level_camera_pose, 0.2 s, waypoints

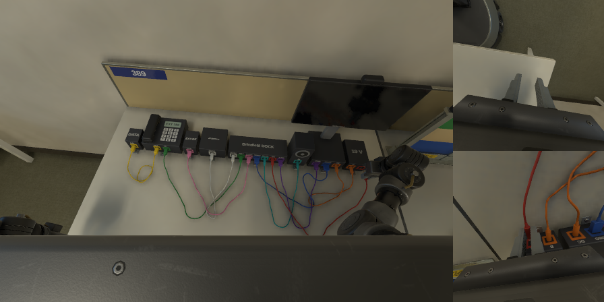R 561 773 329, 2 99 16, -99 0 11, 10. L -530 753 81, -1 100 1, -98 -1 18, 30. Base. Head 0 60. Camera 829, 0 87 50, 100 0 0
R640693332502599516401500511010 L367688270499600501402499518030 B500500500 E500500

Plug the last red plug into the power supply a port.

R641696335502599517401500511000 E500499
